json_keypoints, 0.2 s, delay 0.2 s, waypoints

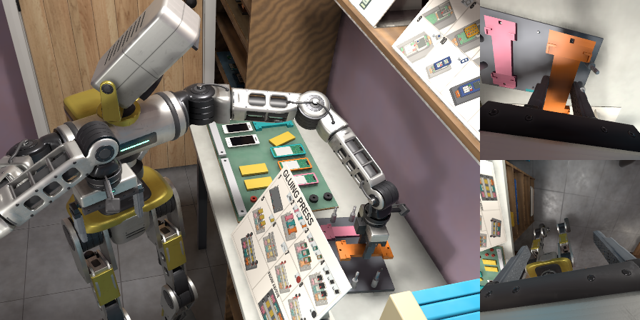R 307 -150 419, 0 0 -100, 0 -100 0, 110. L 493 483 103, 0 0 -100, 86 -50 0, 37. Base. Camera 1000 -374 1211, -59 46 -66, 58 81 5
{"right": {"points": [307.4, -149.7, 538.9, 307.4, -84.7, 418.9, 307.4, -214.7, 418.9]}, "left": {"points": [493.4, 483.7, 222.6, 517.7, 469.1, 102.5, 468.3, 497.8, 102.7]}, "base": [0.0, 0.0, 0.000]}

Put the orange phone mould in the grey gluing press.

{"right": {"points": [306.8, -149.4, 539.0, 306.8, -84.4, 419.0, 306.8, -214.4, 419.0]}, "left": {"points": [503.5, 476.2, 164.5, 524.9, 464.7, 44.5, 482.3, 489.0, 44.5]}}
